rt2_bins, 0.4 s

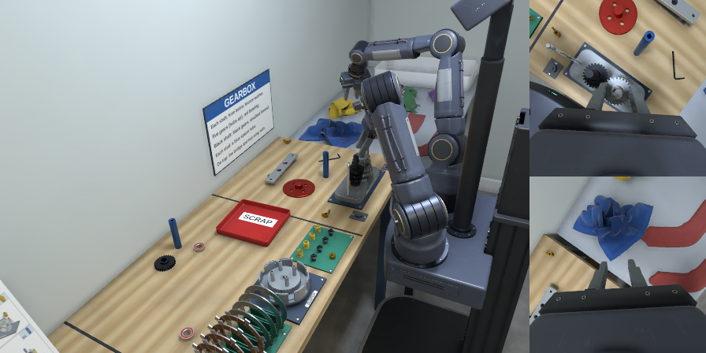R 496 -443 202, 26 -31 -91, -76 -64 0, 37. L 339 -124 142, 35 21 -91, 51 -86 0, 42. Base. Camera -96 1165 860, 47 -71 -52, -86 -51 -9

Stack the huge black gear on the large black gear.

0 122 195 117 128 128 128 169 147 181 160 130 125 128 158 128 128 128
